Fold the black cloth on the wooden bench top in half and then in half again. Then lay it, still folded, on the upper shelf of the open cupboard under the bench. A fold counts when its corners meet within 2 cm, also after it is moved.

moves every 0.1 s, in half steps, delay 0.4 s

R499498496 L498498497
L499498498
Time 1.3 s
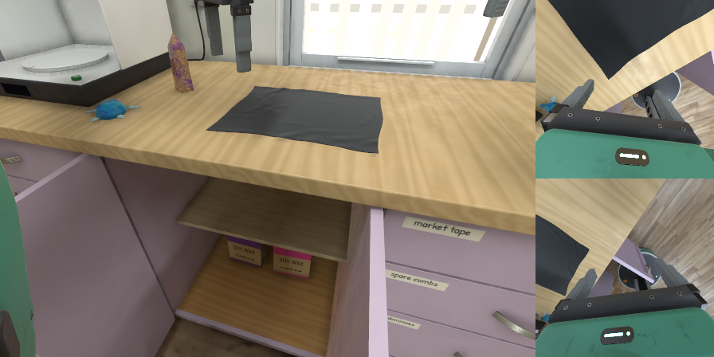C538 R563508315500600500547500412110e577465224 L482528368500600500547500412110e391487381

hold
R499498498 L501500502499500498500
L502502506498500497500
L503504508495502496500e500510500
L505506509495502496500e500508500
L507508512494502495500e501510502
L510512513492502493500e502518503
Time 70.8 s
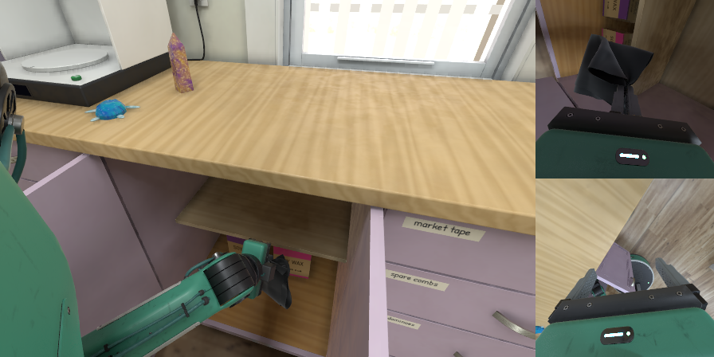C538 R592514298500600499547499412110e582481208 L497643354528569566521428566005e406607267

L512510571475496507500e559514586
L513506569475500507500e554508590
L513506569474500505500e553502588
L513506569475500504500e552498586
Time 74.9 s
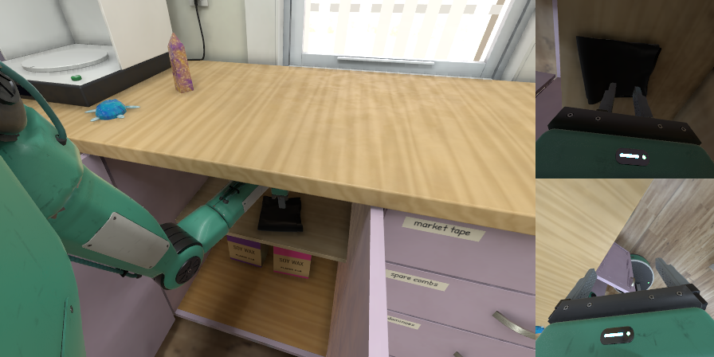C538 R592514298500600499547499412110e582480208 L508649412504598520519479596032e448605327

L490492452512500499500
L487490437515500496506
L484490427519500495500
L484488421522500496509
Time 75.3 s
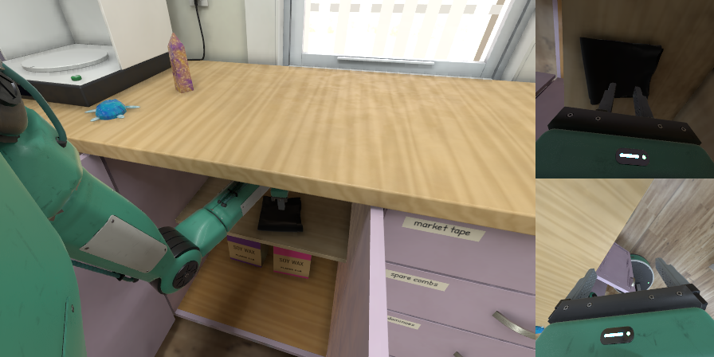C538 R592514298500600499547499412110e582480208 L507649410504598522519478596041e447607324

L486488420525500496500e445514416
L485488418525500496511e442510416
L484490421526500495500e447504412
L483488422526500495509e449498408
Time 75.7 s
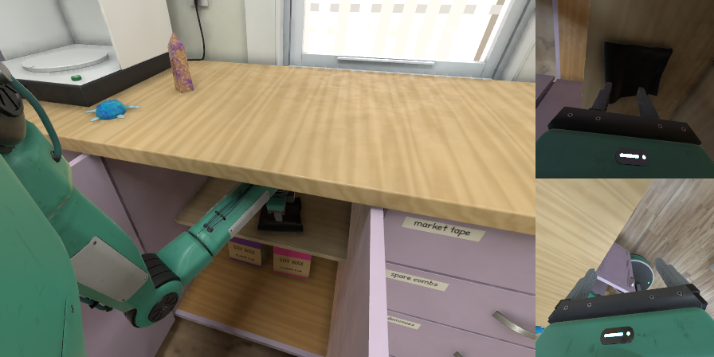C538 R592514298500600499547499412110e582480208 L505647396507594534518466592055e437612308

L484486424526500495500e450492410
L485488428526500495504e453488417
L487492444520500497500e465488436
L492494463514500499500e480490458
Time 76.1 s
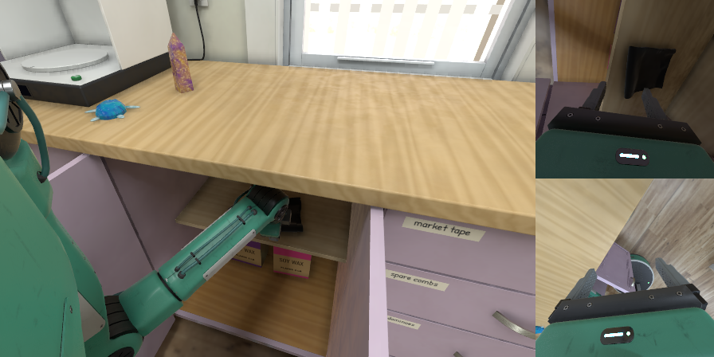C538 R592514298500600499547499412110e582480208 L501645379511585551517448584075e425613288

L498496481509500498500e491496479
L498498494
hold
hold
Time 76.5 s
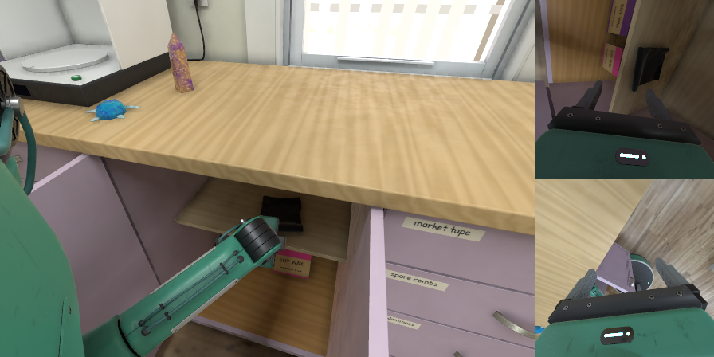C538 R592514298500600499547499412110e582480208 L498643365513575565515434574080e417610274

hold
L505502514496500501494
L512504531490500503481
L520506552484500502500
L527508568480500503484
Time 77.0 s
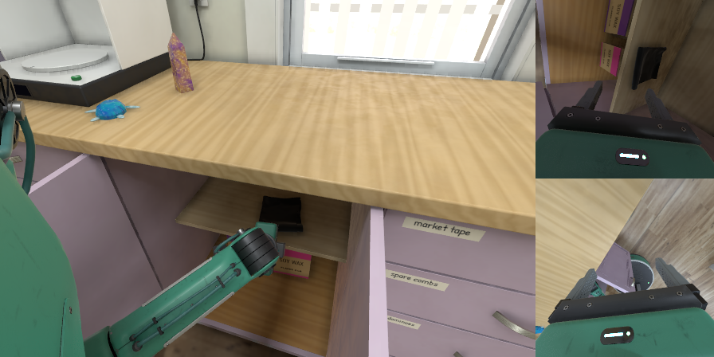C538 R592514298500600499547499412110e582481208 L498642364514573567515432572080e416610273

L529508576478500504500e561510592
L530508578478500504483e559502596
L530506578480500503500e561496592
L531506580481500502486e563490588
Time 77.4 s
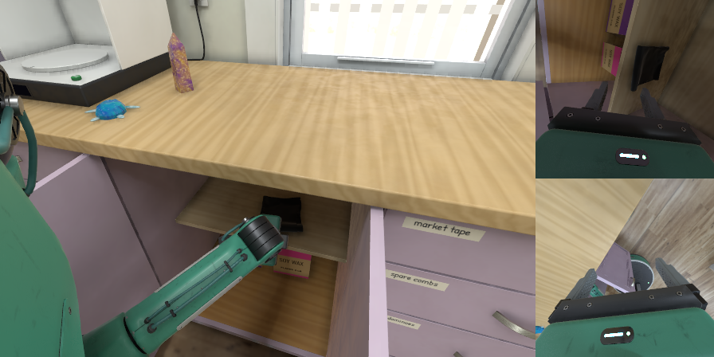C538 R592514298500600499547499412110e582481208 L502644372512579560516439578051e425613284

L530506581482500503500e562486586
L530506578485500504486e559480583
L530506578488500501500e554476580
L529506576491500502500
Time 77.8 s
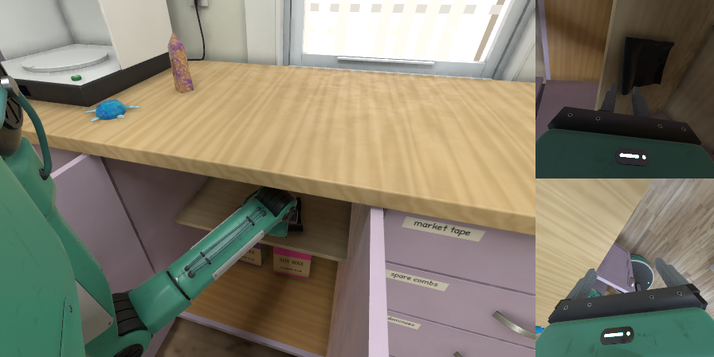C538 R592514298500600499547499412110e582480208 L508646390510588546517453586018e438612304

L526508573493500501500
L523510568494500499500
L521510560496500501500
L519508554497500500500
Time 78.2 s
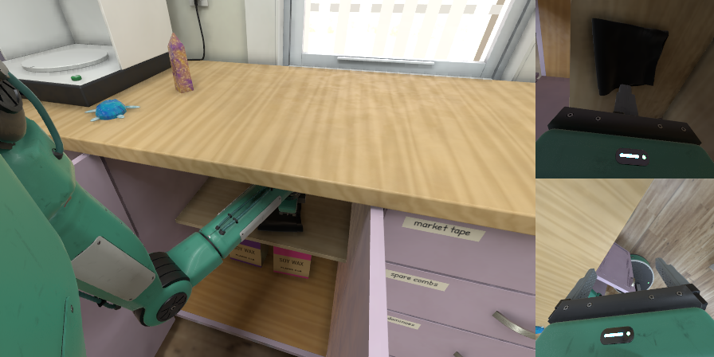C538 R592514298500600499547499412110e582480208 L515649407507593537518463591000e450607321

L514508537
L507504525500500500500
L503500510
hold
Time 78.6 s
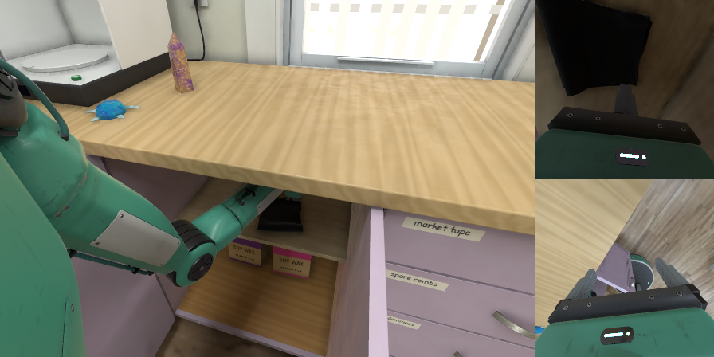C538 R592514298500600499547499412110e582480208 L520651422506594532518467593000e458601333

hold
hold
hold
L502506503502500499500
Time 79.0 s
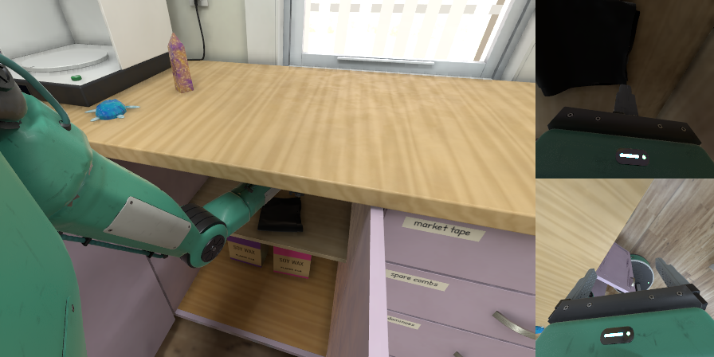C538 R592514298500600499547499412110e582480208 L522653427506595532518468593000e460598336

L503514508504500499500
L504520512504500499500
L505522514504500499500
L504522512506500498500
L503520510
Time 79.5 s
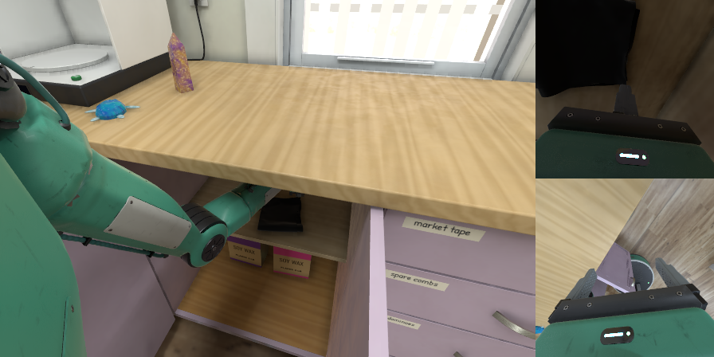C538 R592514298500600499547499412110e582480208 L522655428507594533518466592000e461598337

L502514506503500500500
L501508502
L499504498
hold
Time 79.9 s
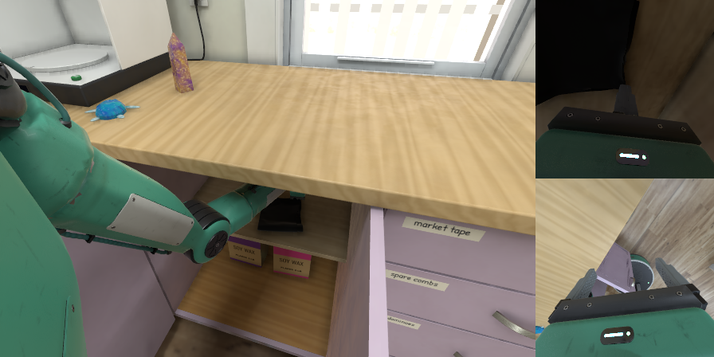C538 R592514298500600499547499412110e582480208 L523660430508593536518464591000e462597338

hold
hold
hold
hold
